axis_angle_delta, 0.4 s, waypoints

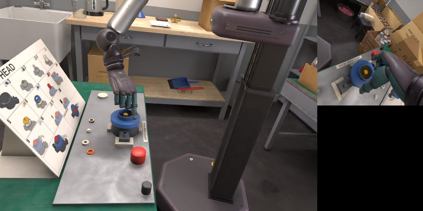R 391 318 102, 0 0 -100, -74 67 0, 70, tips 15 -11 123, 15 103 125, 6 44 75, -10 40 66, -21 39 59. Camera 198 975 512, 11 -87 -49, -97 -19 12

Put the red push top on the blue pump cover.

position: -1.4 1.8 0.7; rotation: -0.24 0.12 0.96 30.0; gripper: 4.9; thumb: 0.0 1.4 0.1; index: 0.0 -1.0 0.0; middle: 0.0 -0.1 0.1; ring: 0.0 0.0 0.0; little: 0.0 0.0 0.0
